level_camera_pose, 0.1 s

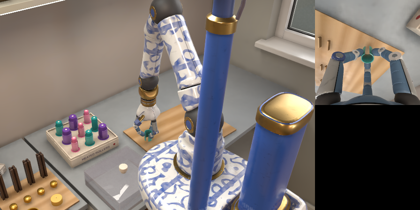R -17 909 1128, 0 100 1, -58 0 82, 25, tips 0 -20 146, 18 10 145, -19 11 146. Base. Camera 1750, 1 56 83, 100 -2 0
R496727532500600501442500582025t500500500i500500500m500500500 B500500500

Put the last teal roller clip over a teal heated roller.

R489718533500600501449500586010t500514493i482490490m519489489
